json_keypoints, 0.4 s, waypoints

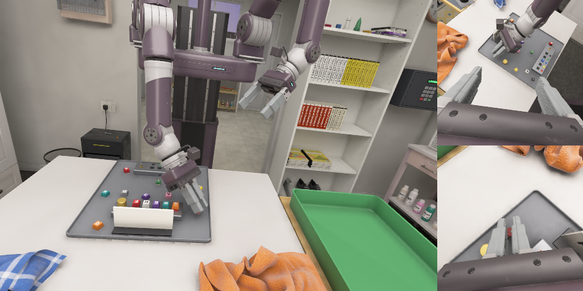R 499 36 36, 36 56 -74, 84 -54 1, 12. L 368 167 286, 30 -61 -73, -90 -43 -1, 94. Base. Camera 1004 2 433, -91 11 -39, 7 99 13
{"right": {"points": [455.6, -30.9, 125.5, 485.6, 45.0, 36.1, 512.9, 27.5, 36.3]}, "left": {"points": [331.9, 240.6, 373.8, 316.5, 142.5, 285.5, 419.4, 191.7, 286.6]}, "base": [0.0, 0.0, 0.000]}

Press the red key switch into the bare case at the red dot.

{"right": {"points": [348.1, -98.9, 154.4, 353.2, -17.8, 65.5, 373.1, -21.6, 65.5]}, "left": {"points": [331.6, 240.4, 373.9, 316.2, 142.3, 285.6, 419.1, 191.5, 286.7]}, "base": [0.0, 0.2, 0.000]}
